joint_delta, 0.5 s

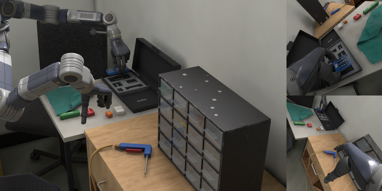R joints 78 72 -40 65 85 -111 -64, 407 -522 226, 0 0 -100, 67 74 0, 96, tips 15 -12 123, 23 106 124, 6 106 125, -10 40 66, -22 39 60. L joints 40 68 -79 59 99 -68 -63, 581 178 46, 0 -1 -100, -28 96 -1, 39, tips 15 -19 124, 23 -73 125, 6 -73 125, -10 -43 56, -22 -42 51. Torso joints 553. Base. Camera 314 -1838 996, 17 86 -48, 98 -19 0

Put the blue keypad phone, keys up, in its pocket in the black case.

Rt500500500i499500500m499500500r500500500l500500500 L492490503464500501461485t501483497i499509498m500509498r500500500l501501501 B500500500
